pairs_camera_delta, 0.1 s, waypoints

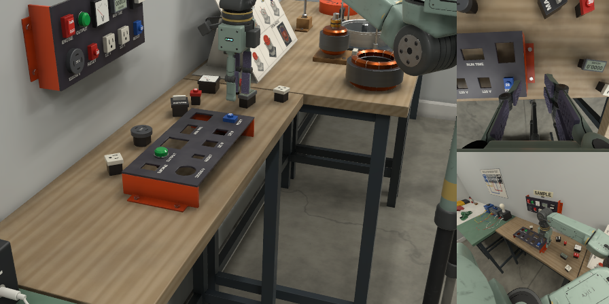R 16 -138 1348, -1 89 45, 38 -41 83, 42. Camera 578, 0 -89 -45

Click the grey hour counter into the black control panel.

position x=+18 y=-37 z=+74 rotation rx=-0.1 ry=+4.0 rz=+1.4 grip=+22
